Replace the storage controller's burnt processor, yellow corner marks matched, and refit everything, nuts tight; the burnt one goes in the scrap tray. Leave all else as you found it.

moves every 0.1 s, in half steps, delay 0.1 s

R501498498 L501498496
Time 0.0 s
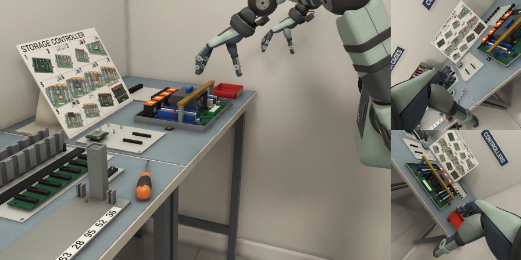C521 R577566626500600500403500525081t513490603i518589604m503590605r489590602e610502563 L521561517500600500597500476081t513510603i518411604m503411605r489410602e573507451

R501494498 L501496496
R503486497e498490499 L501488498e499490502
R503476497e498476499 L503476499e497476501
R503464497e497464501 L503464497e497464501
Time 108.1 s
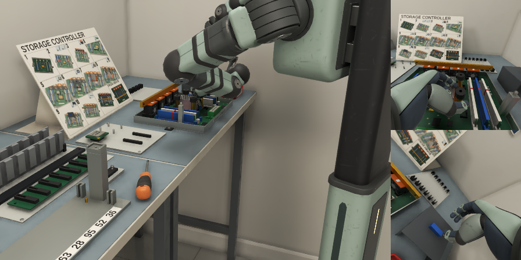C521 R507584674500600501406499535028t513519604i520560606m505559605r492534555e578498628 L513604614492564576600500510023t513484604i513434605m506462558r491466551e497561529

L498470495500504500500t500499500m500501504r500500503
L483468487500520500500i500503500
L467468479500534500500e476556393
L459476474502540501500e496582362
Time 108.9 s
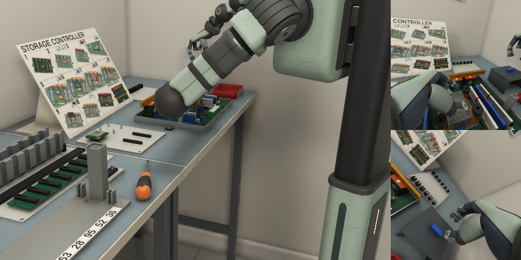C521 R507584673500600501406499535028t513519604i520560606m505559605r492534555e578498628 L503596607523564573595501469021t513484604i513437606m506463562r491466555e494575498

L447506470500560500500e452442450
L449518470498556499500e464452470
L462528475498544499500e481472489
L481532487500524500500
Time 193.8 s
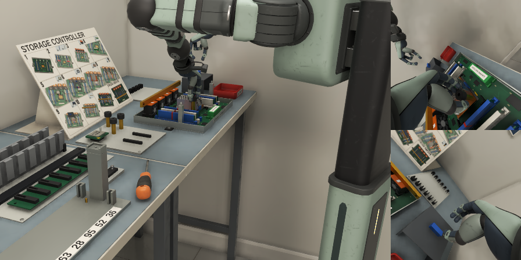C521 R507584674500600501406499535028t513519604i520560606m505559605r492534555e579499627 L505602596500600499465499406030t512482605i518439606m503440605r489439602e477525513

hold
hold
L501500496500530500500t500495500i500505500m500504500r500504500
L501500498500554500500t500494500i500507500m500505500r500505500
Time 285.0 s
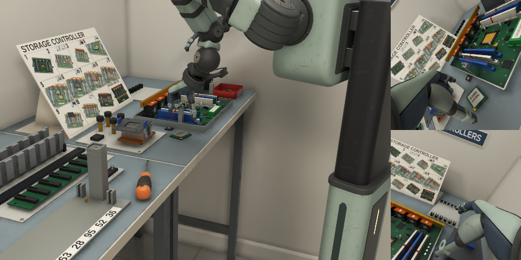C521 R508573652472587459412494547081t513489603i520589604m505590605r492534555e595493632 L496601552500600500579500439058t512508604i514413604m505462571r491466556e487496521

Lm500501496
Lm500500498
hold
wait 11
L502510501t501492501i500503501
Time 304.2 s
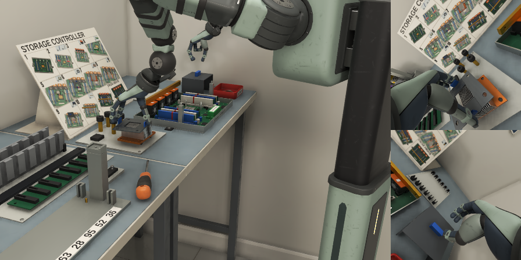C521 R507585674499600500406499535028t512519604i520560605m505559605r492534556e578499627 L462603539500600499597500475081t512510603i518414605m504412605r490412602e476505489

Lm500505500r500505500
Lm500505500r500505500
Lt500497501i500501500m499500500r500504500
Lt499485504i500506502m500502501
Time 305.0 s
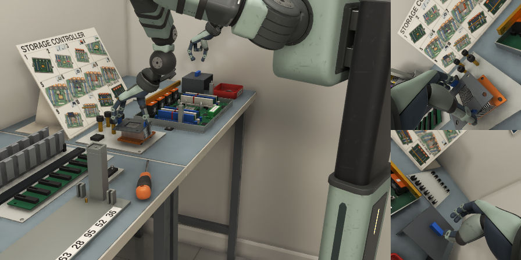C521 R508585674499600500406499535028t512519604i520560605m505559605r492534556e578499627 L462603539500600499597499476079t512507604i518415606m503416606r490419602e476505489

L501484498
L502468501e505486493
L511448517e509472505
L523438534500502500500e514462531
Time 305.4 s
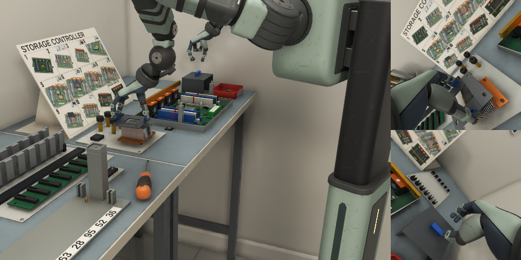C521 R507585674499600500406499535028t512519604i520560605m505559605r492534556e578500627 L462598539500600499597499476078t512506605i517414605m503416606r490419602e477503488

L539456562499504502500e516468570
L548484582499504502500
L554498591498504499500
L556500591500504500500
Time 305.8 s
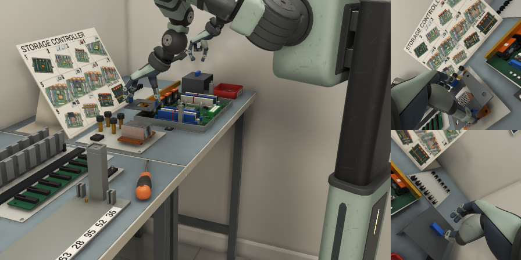C521 R507585674499600500406499535028t512519604i520560605m505559605r492534556e578500627 L470591554500600499596500473078t512506605i517414605m503416606r490419602e481497502

L556500589500504500500
L555500587500504500500e535514588
L555500587502504501500
L554502589503506499500e552506579
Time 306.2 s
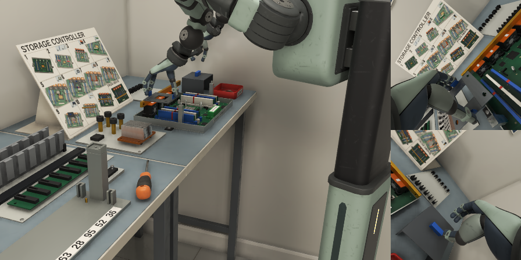C521 R508585674499600500406499535028t512519604i520560605m505559605r492534556e578499627 L482591574500600499596500470078t512506605i517414605m503416606r490419602e488497524

L553500588e563500577
L553500588500504500500
L551502585500506500500
L550510583502506501500
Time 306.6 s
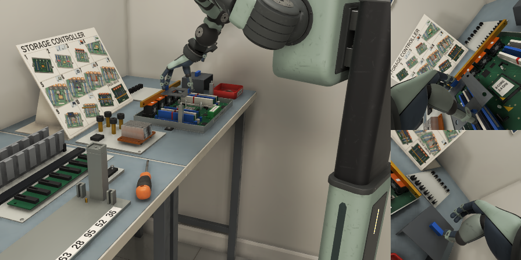C521 R508585674499600500406499535028t512519604i520560605m505559605r492534556e578499627 L493592594500600499594500467078t512506605i517414605m503416606r490419602e501499541

L539532566e542556552
L528554545500502500500
L513552522
L504538506
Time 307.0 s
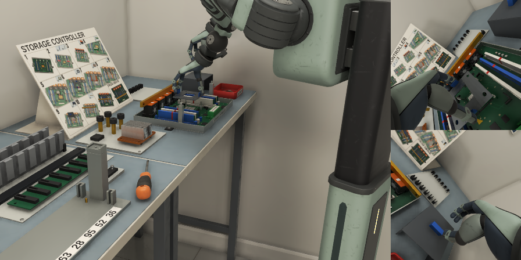C521 R508585674499600500406499535028t512519604i520560605m505559605r492534556e578499627 L501600608500600499594500465078t512506605i517414605m503416606r490419602e511509552

L501520496t502472502i500517503m500511500
hold
hold
hold
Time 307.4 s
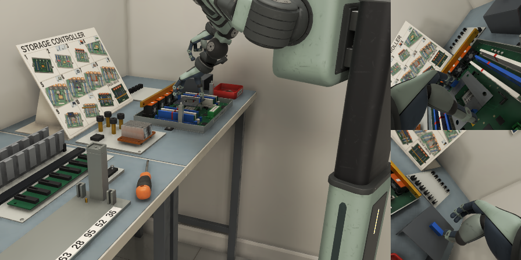C521 R508585674499600500406499535028t512519604i520560605m505559605r492534556e578499627 L501604608500600499594500465078t513506605i518415606m503416606r490419602e513513553

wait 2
L498498495
hold
Lt500473502
hold
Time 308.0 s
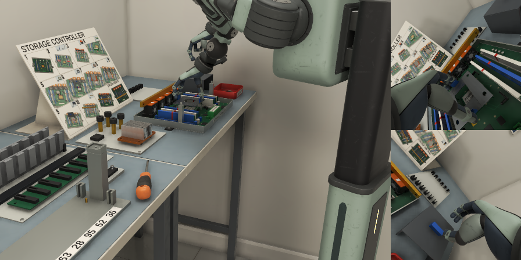C521 R508585674499600500406499535028t512519604i520560605m505559605r492534556e578499627 L501605608500600499594500465078t513506605i518415606m503416606r490419602e512513553

hold
L500502496502502501500
L500508496503502499500
L500508496
L500506496
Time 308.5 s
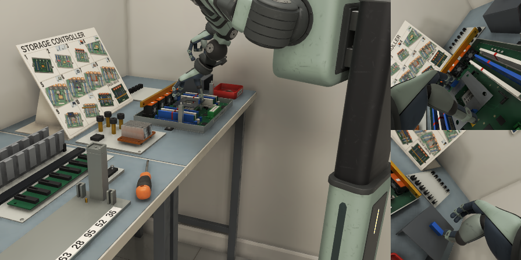C521 R508585674499600500406499535028t512519604i520560605m505559605r492534556e578499627 L501606608500600500593500464078t513506605i518415606m503416606r490419602e512513553

L501506498
L501506498
L501508496
L500510496
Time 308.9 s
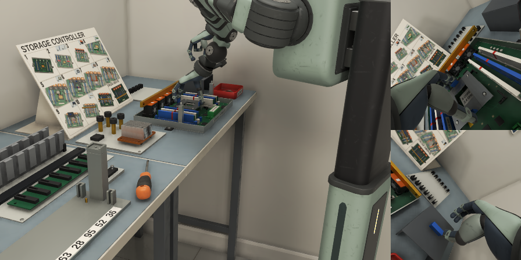C521 R508585674499600500406499535028t512519604i520560605m505559605r492534556e578499627 L501608608500600500593500464078t513506605i518415606m503416606r490419602e512515553

L500512496
L501512496t499473502i500517503
L501508498
L501506498
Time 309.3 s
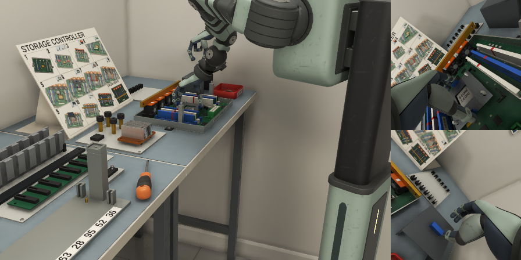C521 R508585674499600500406499535028t512519604i520560605m505559605r492534556e578499627 L501611608500600500593500464078t513506604i518415606m503416606r490419602e512517554

L501506496
hold
L500500496
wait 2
L501500496t500480503i499513503m500508501
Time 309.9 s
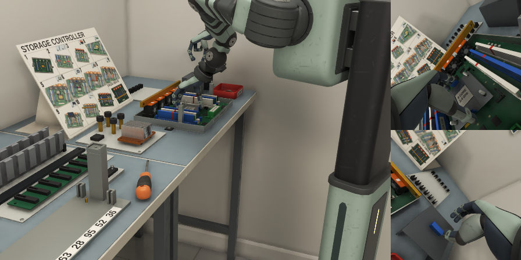C521 R508585674499600500406499535028t512519604i520560605m505559605r492534556e578499627 L501612608500600500593500464078t512507604i518415606m503416606r490419602e512518554

Lt500493501i500504501m500503500
Lt500501500i500499500m500499500
Lr500499500
Li500499500m500499500r500498500
Lt500499500i500499500m500499500
Lt500501500i500497499m500496500r500496500
Lt500506497i500493496m500491498r500492500
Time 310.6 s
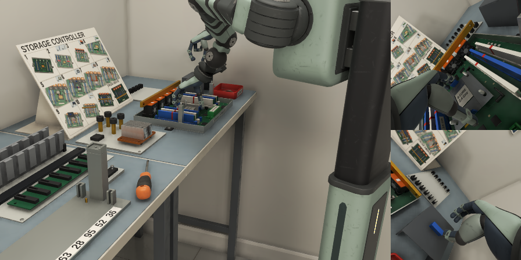C521 R508585674499600500406499535028t512519604i520560605m505559605r492534556e578499627 L501612608500600500593500464081t512509604i518413605m503414606r490418602e512518554

Lt500511494i500487492m500489496r500485496
Lt500509495i500490493m500491495r500487495
Lt500505497i500495496
hold
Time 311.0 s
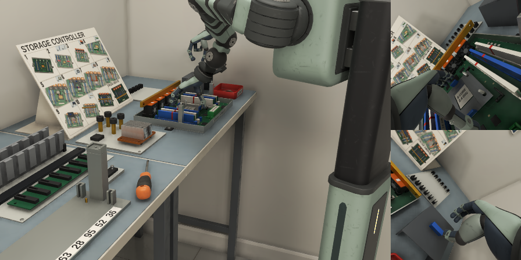C521 R508585674499600500406499535028t512519604i520560605m505559605r492534556e578499627 L501612608500600500593500464081t513518599i518402599m503404602r490404599e512518554

L499496497t502500500i500501501
L499484497
L500466496t499500500
L501442496t499500500
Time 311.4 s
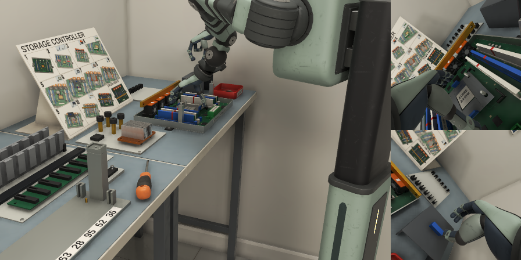C521 R508585674499600500406499535028t512519604i520560605m505559605r492534556e578499627 L501610608500600500593500464081t514519599i518403599m503402600r490402597e512517554

L498424493500504500500
R501498496 L485422471500518500500
L471434446500534500500e433434428
L458462424500548500500e412450403
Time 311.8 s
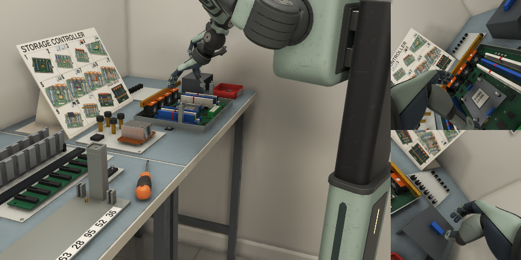C521 R508585674499600500406499535028t512519604i520560605m505559605r492534556e578499627 L499595604500600500589500455081t513518599i518403599m503402600r490402597e508505548

L450488411502558501500
L450498405503562499500
L453500403501564498500
L451500403500564500500
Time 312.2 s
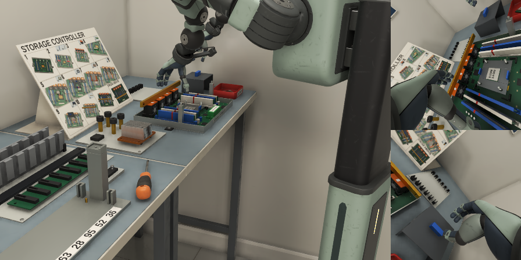C521 R507585674499600500406499535028t512519604i520560605m505559605r492534556e578499627 L488592585500600500562500422081t513518599i518403599m503402600r490402597e489496523

L450500405500562500500e453526339
L450500406502564501500e473532349
L450500406501566503500e491530371
L450500406501564503500
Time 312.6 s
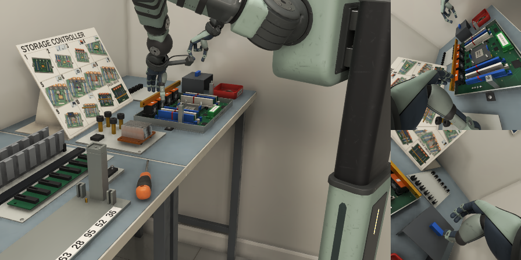C521 R507585674499600500406499535028t512519604i520560605m505559605r492534556e578499627 L478593564501600500519500402081t513518599i518403599m503402600r490402597e478500488

L451502409499562502500
L457512416499558502500
L463520428500550500500
L478528456498532499500
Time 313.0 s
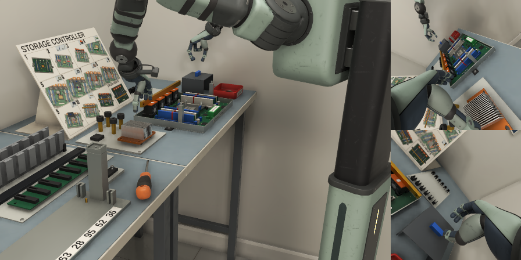C521 R507585674499600500406499535028t512519604i520560605m505559605r492534556e578500627 L468595546500600501475501403081t513518599i518403599m503402600r490402597e480504470

L494530481
L502520494499504502500
hold
hold
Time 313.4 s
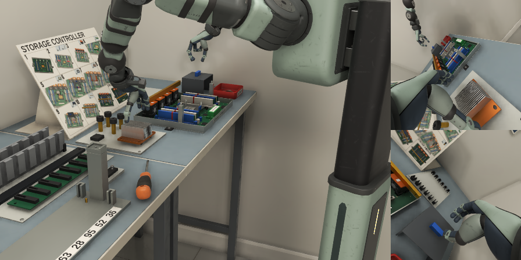C521 R507585674499600500406499535028t512519604i520560605m505559605r492534556e578500627 L465600541500600500464500407081t513518599i518403599m503402600r490402597e479506471

hold
hold
hold
L503498503
hold
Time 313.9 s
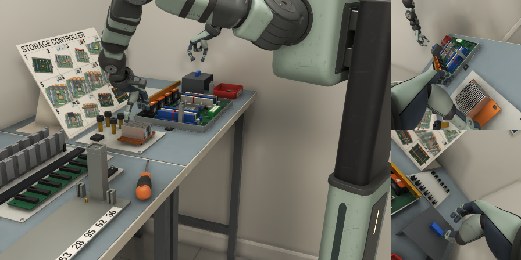C521 R507585674499600500406499535028t512519604i520560605m505559605r492534556e578500627 L466600541500600500465500406081t513518599i518403599m503402600r490402597e479506471

L504498501
hold
hold
L503508499t500499501m500501501r500501501
L503518499t500496503i500504503m500505503r500505503
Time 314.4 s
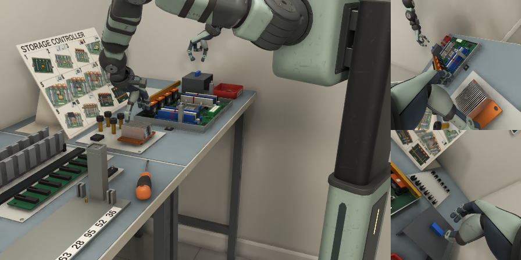C521 R507585674499600500406499535028t512519604i520560605m505559605r492534556e578500627 L466600542500600500465500406081t513518599i518403599m503402600r490402597e479506471

L503526499500502500500t500492505i500507505m500508505r500508505
L503532499498504499500t500490505i500510506m500510504r500511504
L503530497t500488503i500512504m500511502r500512502
L503522497t500488502i500512502m500512501r500512501
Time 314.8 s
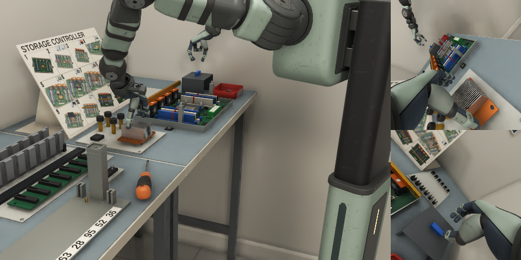C521 R507585674499600500406499535028t512519604i520560605m505559605r492534556e578500627 L466605542501600499463500407081t513512603i518408603m503409605r490409602e477509474

L503510499t500498500i500502500m500501500r500504500
Lt500492502i500501500m500500501
L503498499t500508499i500497499m500502500r500502500
Lt500504500i500503500
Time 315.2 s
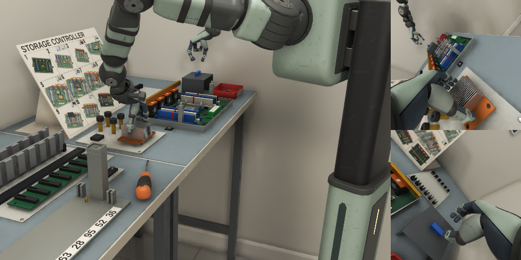C521 R507585674499600500406499535028t512519604i520560605m505559605r492534556e578499627 L466609542501600499463499407075t513504605i518417606m503416606r490418602e477510475

Lt500502499
Lt500495500i500504500m500502500
Li500503500m500503500r500502500
Lt500495500i500504500m500505500r500505500
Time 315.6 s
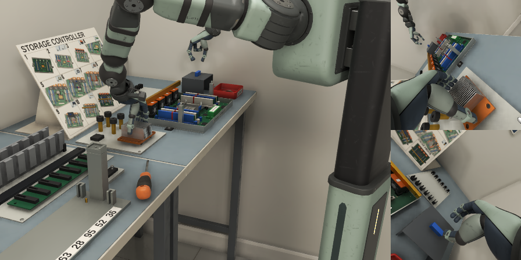C521 R507585674499600500406499535028t512519604i520560605m505559605r492534556e578500627 L466609541501600499463499407072t513505605i518420606m503420605r490421602e477510475

Lt500495500i500504500
Lt500495500i500504500m500505500r500505500
Lt500495500i500504500m500505500r500505500
Lt500496500i500504500m500505500r500505500
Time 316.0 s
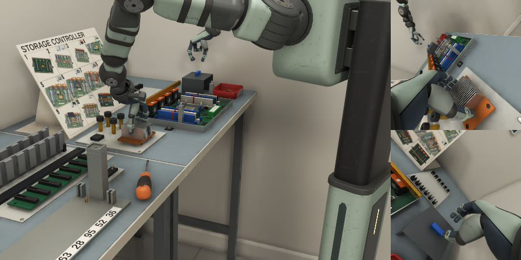C521 R507585674499600500406499535028t512519604i520560605m505559605r492534556e578500627 L466609541501600499463499407061t513498605i518425606m503425605r490425602e477510475

Lt500496500i500504500m500505500r500505500
Lt500496500i500504500m500505500r500505500
Lt500496500i500504500m500505500r500505500
Lt500501500i500505500m500501500r500502500
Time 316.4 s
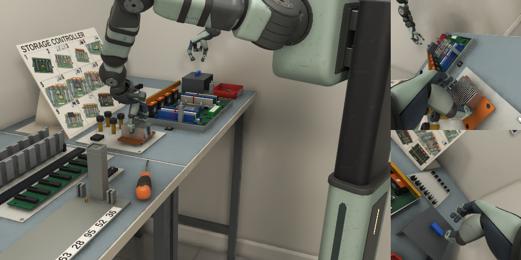C521 R507585674499600500406499535028t512519604i520560605m505559605r492534556e578500627 L466609541501600499463499407051t513494605i518430606m503431606r490431602e477510475

Lt500501500i500505500r500499500
Lt500498500i500501500m500501500r500501500
Lt500484499i500506499m500505499r500502500
Lt501472496i500512498m500508498r500504499
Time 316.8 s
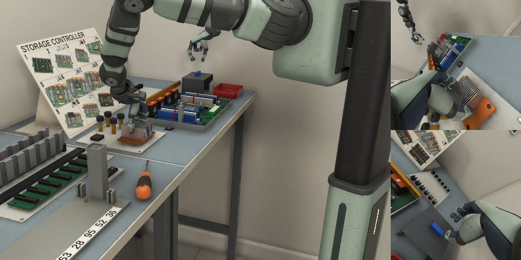C521 R507585674499600500406499535028t512519604i520560605m505559605r492534556e578500627 L466609542501600499463499407050t513495605i518433606m503432606r490432602e477510475

L503496499t502466493i500517497m500510498r500505499
L502482501t502468493
L502464501t502467492i499519496m501512497
L504436501e511472481
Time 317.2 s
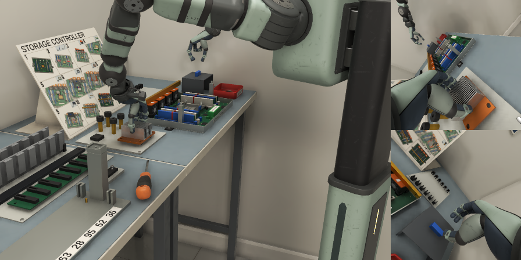C521 R507585674499600500406499535028t512519604i520560605m505559605r492534556e578500627 L466608541501600499463499407046t514492605i518433605m503433605r490433602e477510475

L507412505e517464478
L519412529
L535428556
L546458581
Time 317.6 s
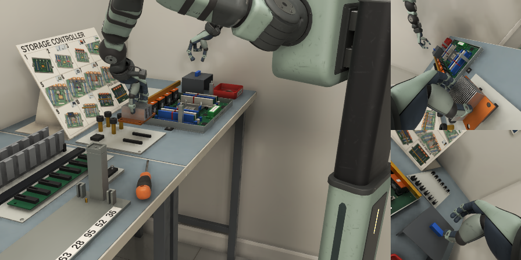C521 R507585674499600501406499535028t512519604i520560605m505559605r492534556e578500627 L467592544501600500463500407046t514492605i517433605m503433605r489433602e480502471

L554484595
L556498596
L556496596502498501500
L559494595t500468492r500505499
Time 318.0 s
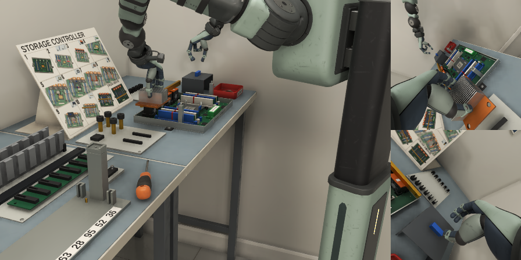C521 R507585674499600500406499535028t512519604i520560605m505559605r492534556e578500627 L477588563501600499463499407046t514492605i517433605m503433605r489433602e479498485

L559494595e503510589
L555496593500498500500
L555498593
L555500593
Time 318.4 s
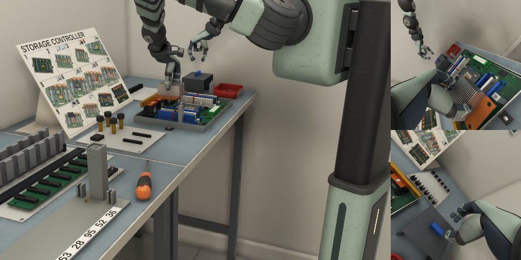C521 R507585674499600501406499535028t512519604i520560605m505559605r492534556e578499627 L489588584500600499464499407046t514492605i517433605m504433605r489434602e480499504

L554504591
L545528574
L532552551502498501500t499467492
L516554525
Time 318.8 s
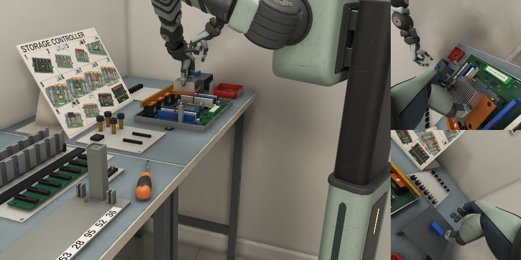C521 R508585674499600500406499535028t512519604i520560605m505559605r492534556e578499627 L500591604500600499465499406046t514492605i517433605m504433605r489434602e486503524

L504542506
L500520496
hold
hold
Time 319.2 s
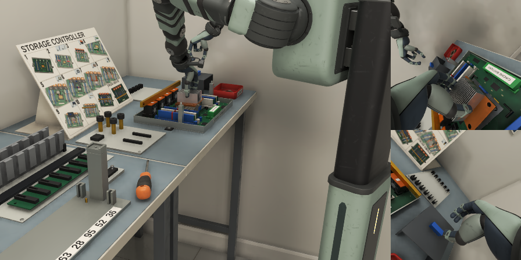C521 R507585674499600500406499535028t512519604i520560605m505559605r492534556e578499627 L502601608500600499465499406046t513492605i517433605m504433605r489434602e487510529

hold
L501496498
hold
L501496496500502500500
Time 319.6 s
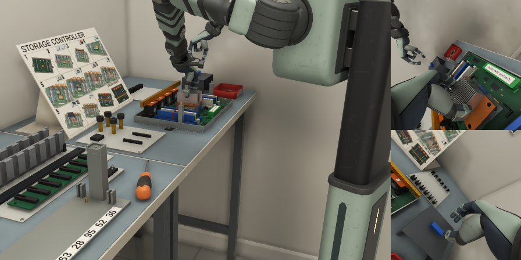C521 R508585674499600500406499535028t512519604i520560605m505559605r492534556e578499627 L502601608500600499465499406046t513492605i517433605m504433605r489434602e487510529

L501498496499508502500
L499500497499510502500
L499502497
L501504496
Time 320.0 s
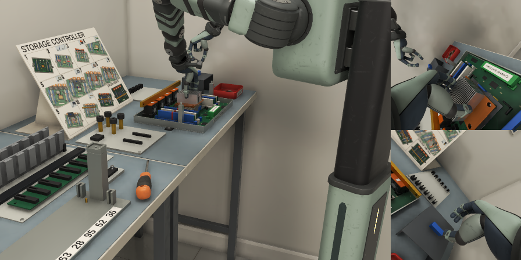C521 R508585674499600500406499535028t512519604i520560605m505559605r492534556e578499627 L502602608499600499461499408046t513492605i517433605m504433605r489434602e487511530

L503504497
L501504498
L501506498
L501506496
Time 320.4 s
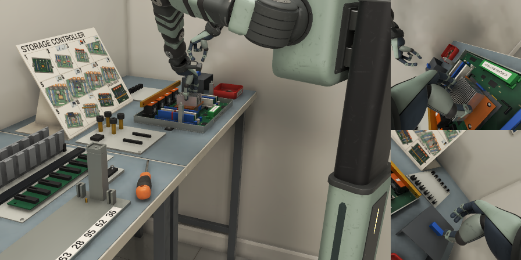C521 R507585674499600500406499535028t512519604i520560605m505559605r492534556e578499627 L502604608499600499461499408046t513492605i517433605m504433605r489434602e487512530

L501506496
L501506498
L501504498
L501502498
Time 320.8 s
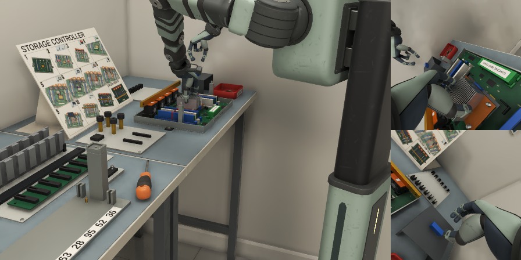C521 R507585674499600500406499535028t512519604i520560605m505559605r492534556e578499627 L502606608499600499461499408046t513492605i517433605m504433605r489434602e487514531

L501500496
L501500496
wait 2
L500502496t499481498i501510499m500506499r501502500
Lt500498500i500501500m500501500r500501500
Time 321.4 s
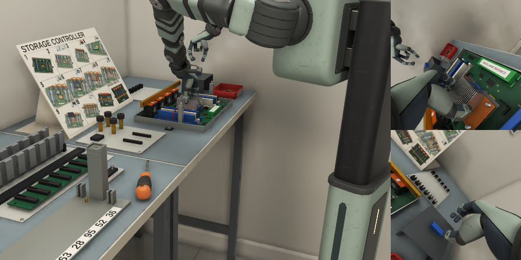C521 R508585674499600500406499535028t512519604i520560605m505559605r492534556e578499627 L502607608499600499461499408046t513492605i517433605m504433605r489434602e487514531

Lt500501500i500499500m500499500r500499500
hold
Lt499500500i500499500m500499500r500499500
Li500499500m500499500r500498500
Lt500504500i500496500m500495500r500495500
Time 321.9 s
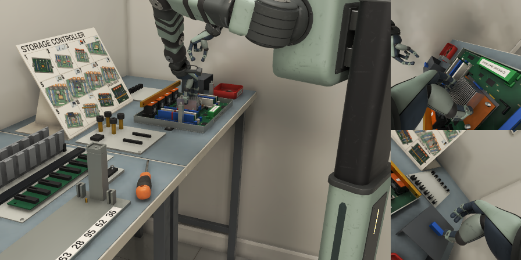C521 R508585674499600500406499535028t512519604i520560605m505559605r492534556e578499627 L502607608499600499461499408051t513494605i517431605m504431605r489432602e487514531

Lt500506500i500491500m500491500r500492500
Lt500505500i500491500m500491500r500492500
L503498499t500502500i500495500m500496500
L503492499i501500500
L501478498t500499500e496494492
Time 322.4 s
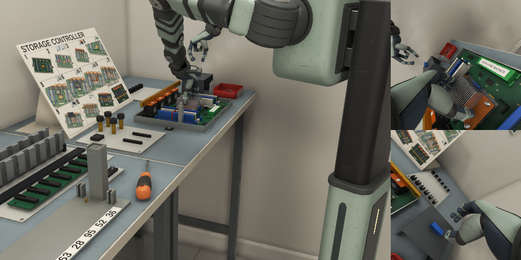C521 R507585674499600500406499535028t512519604i520560605m505559605r492534556e578499627 L502607608499600499461499408065t513499605i517422605m504422605r489423602e487514531

L499456497
L496432494
L483426483500494500500
L456440464500482500500
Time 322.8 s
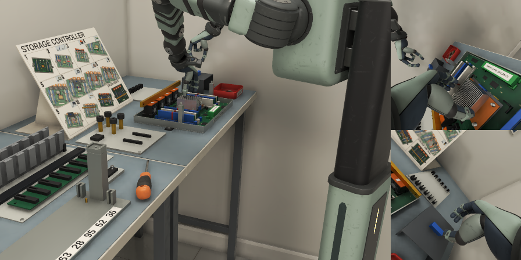C521 R507585674499600500406499535028t512519604i520560605m505559605r492534556e578499627 L501599608499600499461499408063t513499605i518423605m504423605r489423602e487509528

L434462448500474500500
L422484439500470500500
L418496435500468500500e473502434
L419500436500468500500
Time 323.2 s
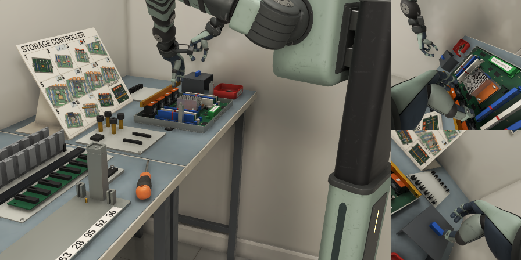C521 R508585674499600500406499535028t512519604i520560605m505559605r492534556e578499627 L489590598499600499478499403063t513499605i518423605m504423605r489423602e483501516

L419500436500468500500
L419500436500468500500
L419500438500468500500
L421500438500468500500
